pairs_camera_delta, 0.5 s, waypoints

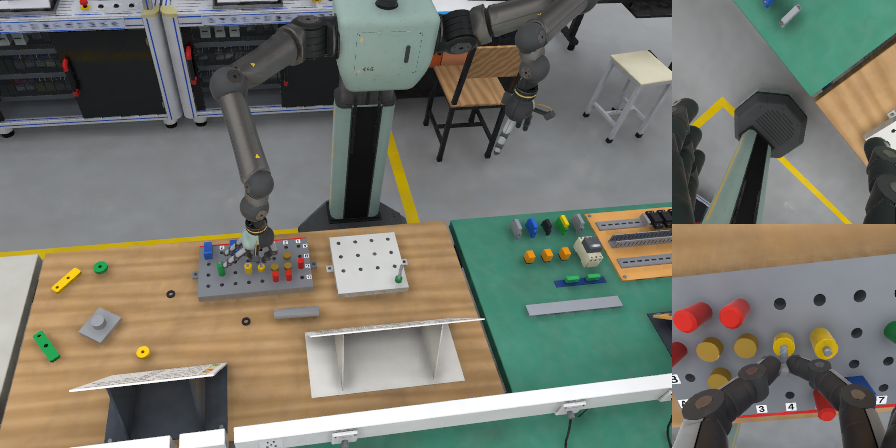R -224 103 1584, -4 64 77, -99 6 -11, 3, tips 0 -11 145, 23 102 129, 0 9 147, -23 99 132. L 512 -260 1579, -4 64 77, -59 61 -53, 126, tips 0 76 145, 23 -74 147, 0 -74 147, -23 -74 147. Base. Camera 1379, 4 -64 -77

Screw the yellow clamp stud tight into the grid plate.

R: position x=+0 y=+0 z=+1 rotation rx=-1.9 ry=+26.9 rz=+32.5 grip=-3 thumb thumb_x=+0 thumb_y=+25 thumb_z=-15 index index_x=+0 index_y=-11 index_z=+9 middle middle_x=+0 middle_y=-36 middle_z=-25 ring ring_x=+0 ring_y=-10 ring_z=+8 | L: position x=+0 y=+0 z=+0 | base forward=+0 left=+0 turn_left=+0.0
